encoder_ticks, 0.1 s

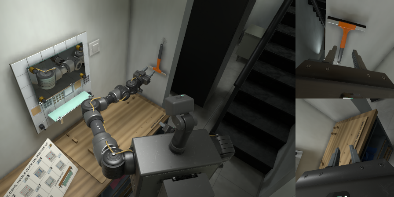R joints 15 26 -67 135 67 -58 -152, 477 -135 134, 88 24 -42, -8 -79 -61, 30. L joints 81 17 -89 79 9 -15 -99, 751 -70 403, 69 -72 6, 72 69 0, 48. Torso joints 767. Base. Camera -393 324 1315, 67 -24 -70, -23 -97 12
2215,2348,1283,3579,2816,1392,323,30,2973,2239,1041,2952,2146,1873,916,48,767,0,0,2048

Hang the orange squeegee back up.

done
